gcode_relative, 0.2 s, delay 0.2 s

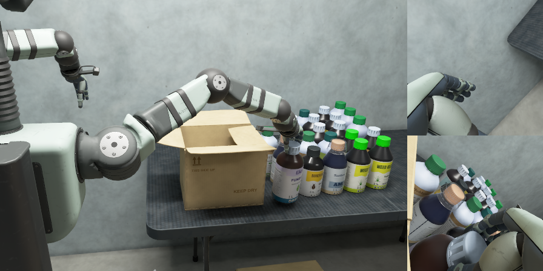R 412 -776 245, 21 -19 -96, 73 -62 28, 46, tips 14 8 105, 18 64 105, 3 68 105, -11 64 102. L 561 -59 387, 0 0 -100, -100 0 0, 81, tips 13 10 103, 18 -89 104, 3 -89 105, -11 -90 102. Camera -624 -305 729, 91 -14 -38, -15 -99 1

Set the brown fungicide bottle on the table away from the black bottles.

T1 G91 G1 X-43.8 Y13.0 Z0.2 A0.2 B0.3 C6.3 S31.1
T2 G91 G1 X-0.1 Y0.0 Z0.0
